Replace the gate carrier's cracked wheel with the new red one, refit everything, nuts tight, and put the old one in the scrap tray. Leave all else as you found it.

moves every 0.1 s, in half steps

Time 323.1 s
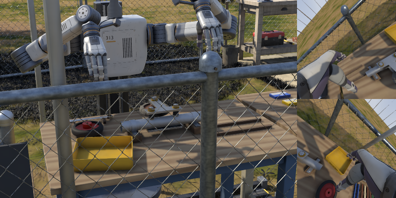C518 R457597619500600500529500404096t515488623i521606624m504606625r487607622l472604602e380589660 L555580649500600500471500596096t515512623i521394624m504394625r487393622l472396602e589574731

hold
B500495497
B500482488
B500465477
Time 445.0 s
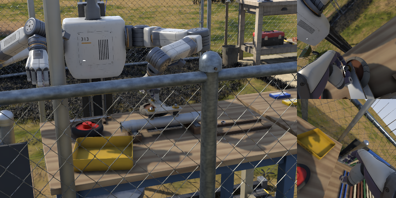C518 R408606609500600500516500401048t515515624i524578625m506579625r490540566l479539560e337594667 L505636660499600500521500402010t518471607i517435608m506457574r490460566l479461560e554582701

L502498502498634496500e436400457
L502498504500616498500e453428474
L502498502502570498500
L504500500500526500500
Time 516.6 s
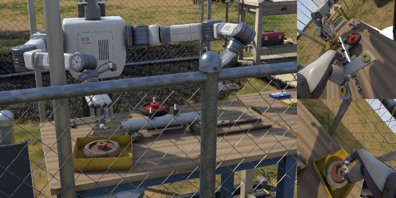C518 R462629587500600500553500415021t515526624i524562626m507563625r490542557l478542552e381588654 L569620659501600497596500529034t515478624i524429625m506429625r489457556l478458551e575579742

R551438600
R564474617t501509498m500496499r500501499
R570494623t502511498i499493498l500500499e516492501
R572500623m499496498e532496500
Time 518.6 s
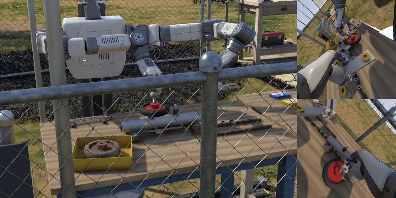C518 R506627660500600500553500415021t515527624i524562626m506563625r490543556l478542551e411580660 L569619659501600497596500529034t516478625i524429625m506429625r489457556l478458551e575579742

R498500502
hold
hold
hold
R500504500
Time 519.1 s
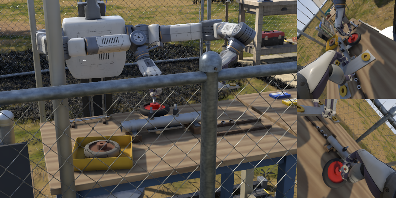C518 R505627661500600500553500415021t515527624i524562626m506564625r490543556l478542551e411580660 L569619659501600497596500529034t516478625i524429625m506429625r489457556l478458551e575579742

R502508500
R502512500
R502510500
R500510500
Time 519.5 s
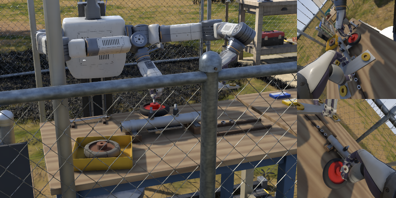C518 R506629660500600500553500415021t515527624i524562626m506564625r490543556l478542551e411581660 L569619659501600497596500529034t516478625i524429625m506429625r489457556l478458551e575579742

R500508502
R498506502
hold
hold
hold
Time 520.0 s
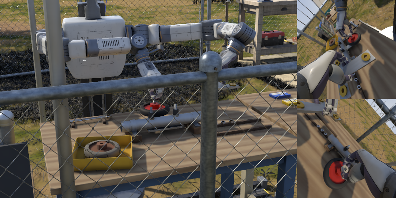C518 R506631660500600500553500415021t515527624i524562626m506564625r490543556l478542551e411582660 L569619659501600497596500529034t516478625i524429625m506429625r489457556l478458551e575579742

R500508500
R500518500
R500526500
R498524502
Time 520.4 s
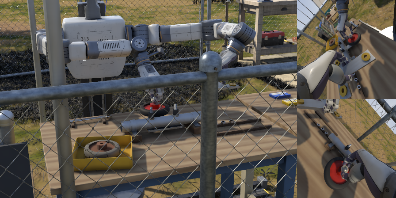C518 R506634660500600500553500415021t515527624i524562626m506564625r490543556l478542551e412583660 L569619659501600497596500529034t516478625i524429625m506429625r489457556l478458551e575579742

R498520502
R498516502
R498510500
hold
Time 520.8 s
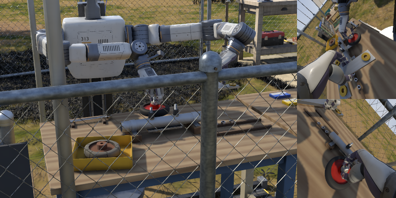C518 R506637660500600500553500415021t515527624i524562626m506563624r490543556l478542551e412585660 L569619659501600497596500529034t516478625i524429625m506429625r489457556l478458551e575579742

hold
Rt500504499i500497499m500499500
Rt499500500i500499500m500499500
Rt500498500i500502500m500502500
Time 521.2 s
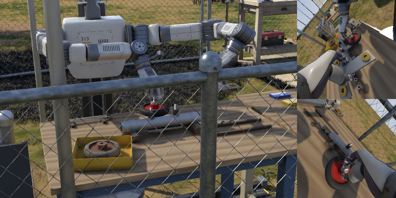C518 R506637660500600500553500415021t515526624i524562626m506563624r490543556l478542551e412585660 L569619659501600497596500529034t516478625i524429625m506429625r489457556l478458551e575579742

Rt500496500i499505500m500505500
Rt500490500i500515500m500512501r500499502l500499501 Lt502469490
Rt500490500i500515499m500514501r500497503l501497503
R500500500t500495500i500510500r500498506l500499504
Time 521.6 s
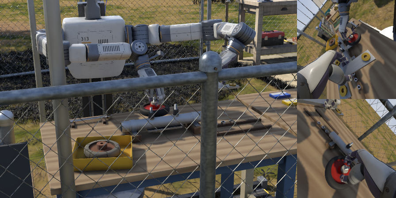C518 R506637660500600500553500415044t515516624i524576625m506576625r490541558l478540553e412585660 L569619659501600497596500529034t515478625i524429625m506429625r489457556l478458551e575579742

Ri500502500m500503500r500499504l500499503
Rr500500503l500501504
Rr500500502l501499504
Rr500500502l501499504
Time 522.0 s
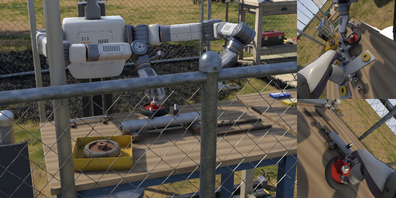C518 R506637660500600500553500415045t515517624i524576626m506577625r490540563l478539558e412585660 L569619659501600497596500529034t515478625i524429625m506429625r489457556l478458551e575579742

Rr500500502
Rr500500502
Rr500500502
R498486500r500500502
R498464500
R494440496
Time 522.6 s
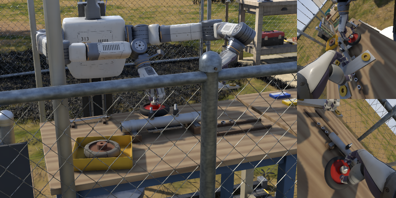C518 R506635660500600500553500415045t515517624i524576626m506577625r490540566l479539559e411584660 L569619659501600497596500529034t515478625i524429625m506429625r489457556l478458551e575579742

R484424493500502500500e484468497
R459422476500504500500 L488496499
R428434457500508500500 L472496491
R401448441500512500500 L447494485
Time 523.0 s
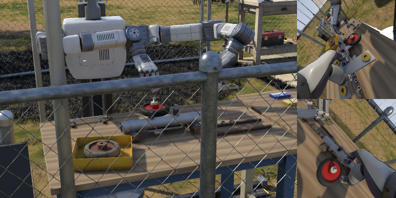C518 R499621656500600500551500414045t515517624i524576626m506577625r490540566l479539559e405577658 L567620658501600497596500529034t515478625i524429625m506429625r489457556l478458551e575579742

R389456433500514500500 L425496478
R387460433500514500500 L411498476500502500500
R389464435500514500500 L407500475e495492478
R389468435500512500500e396496497 L407498473e491486474
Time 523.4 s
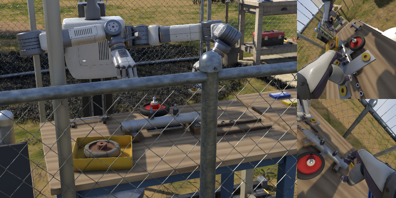C518 R478613643500600500542500409045t515517624i524576626m506577625r490540566l479539559e384574655 L552620654501600497596500529034t515478625i524429625m506429625r489457556l478458551e574579739

R387474437500512500500 L409498472500500500500
R381482438500514502500 L407498473
R381486440500514502500 L407496473
R383490442500514500500 L409498474
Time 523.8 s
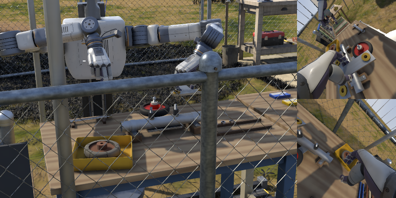C518 R456609631500600500534500406045t515517624i524576626m506577625r490540566l479539559e364574657 L534621648501600497596499529034t515478625i524429625m506429625r489457556l478458551e572577732

R383490442500512500500 L411502476e484490459
R383490442500512500500 L421504480502500500500e484490463
R383490440500512500500 L437508483e484488467
R381490440500514500500 L451514486
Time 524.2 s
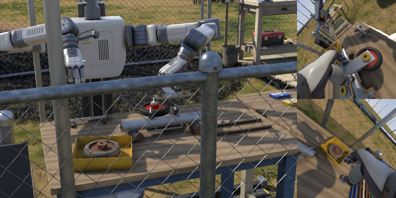C518 R434607620501600500526500404045t515517624i524576626m506577625r490540566l479539559e347576662 L519622644502600499596499528034t515478625i524429625m506429625r489457556l478458551e569575725

R381490440500514500500 L463518490
R393492447500512502500 L470520491
R412494456500510502500 L476520493
R441494471 L482516495
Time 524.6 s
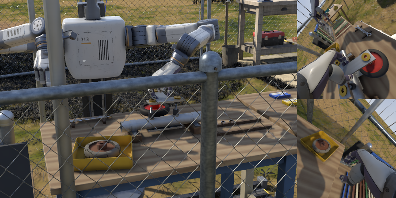C518 R413606609500600501518501402045t515517624i524576626m506577625r490540566l479539559e335577669 L512627642502600499596499529034t515478625i524429625m506429625r489457556l478458551e567576721

R471496485498504500500 L490506498
L496498500
hold
R500498502500500500500
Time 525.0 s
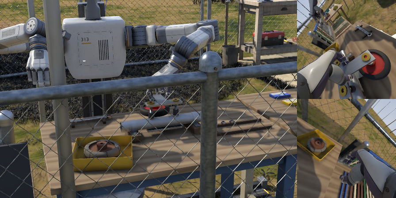C518 R409606607500600500517500401045t515517624i524576626m506577625r490540566l479539559e333578670 L511628642501600499596499529034t515478625i524429625m506429625r489457556l478458551e567576720

hold
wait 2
L500494502
hold
hold
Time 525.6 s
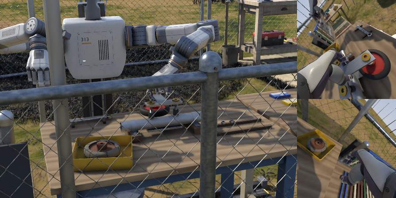C518 R409605607500600500517500401045t515517624i524576626m506577625r490540566l479539559e333578670 L511628642501600498596499529034t515478625i524429625m506429625r489457556l478458551e567576720

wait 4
L498500502
L498504502
L498506502
L500506500
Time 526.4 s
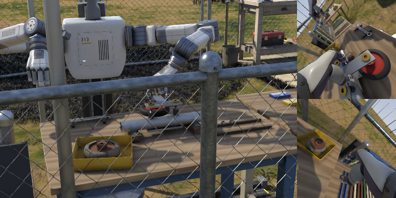C518 R409605607500600500517500401045t515517624i524576626m506577625r490540566l479539559e333578670 L511630642501600498596499529034t515478625i524429625m506429625r489457556l478458551e567577720

L500504500
L500504500
hold
L498498502
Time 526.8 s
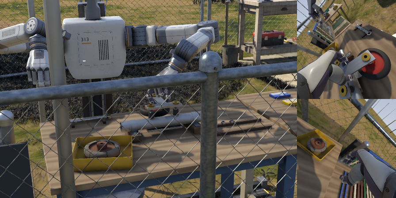C518 R409605607500600500517500401045t515517624i524576626m506577625r490540566l479539559e333578670 L511631642501600498596499529034t515478625i524429625m506429625r489457556l478458551e567578720

hold
hold
hold
L500504500
L500514500
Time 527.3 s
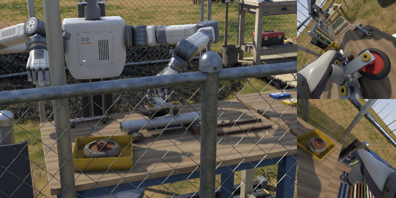C518 R409605607500600500517500401045t515517624i524576626m506577625r490540566l479539559e333578670 L511631642501600498596499529034t515478625i524429625m506429625r489457556l478458551e567578720

L500520502
L500518502
hold
L498500500
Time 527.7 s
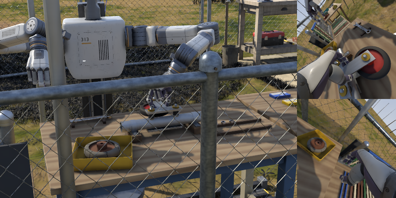C518 R409605607500600500517500401045t515517624i524576626m506577625r490540566l479539559e333578670 L511636642501600499596499529034t515478625i524429625m506429625r489457556l478458551e567580720

Le500494502
hold
hold
hold
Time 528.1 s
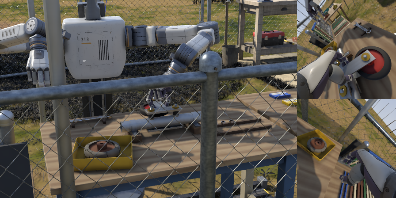C518 R409606607500600500517500401045t515517624i524576626m506577625r490540566l479539559e333578670 L511636642501600498596499529034t515478625i524429625m506429625r489457556l478458551e567579720

L500500502t501477494i499512497m499512496
Lt500492499i500504500m500504499
Lt500501500i500499500m500499500
Lt500503500i500497500m500497500
Lt500504500i500495500m500495500
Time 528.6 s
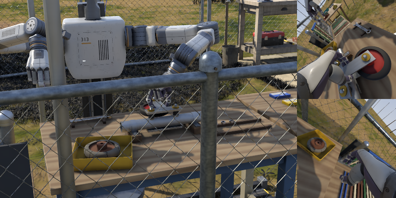C518 R409605607500600500517500401045t515517624i524576626m506577625r490540566l479539559e333578670 L511636642501600498596499529038t515481625i524427626m506427625r489457556l478458551e567579720

Lt500507500i500492500m500492500r500501502l500502504
Lt500505500i500495500m500495500r500502506l500501503
Lt500502500i500498500m500498500r500501504l501502506
L500498500l501500503
